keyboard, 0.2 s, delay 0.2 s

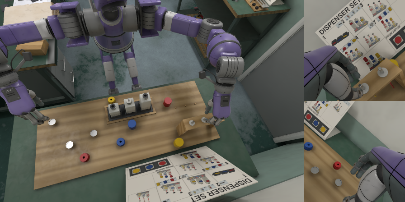R -368 527 192, 0 100 0, 43 0 -90, 50, tips 15 14 125, 24 79 125, 7 79 125, -10 40 66. L 281 567 204, 0 100 0, -9 0 100, 19, tips 15 -30 124, 23 -64 125, 6 -64 125, -10 -40 66. Base. Camera 766, 6 90 42, 100 -7 0

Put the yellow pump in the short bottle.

L> a1 f10 e1 x3 index 0 1 0 ring 0 0 1
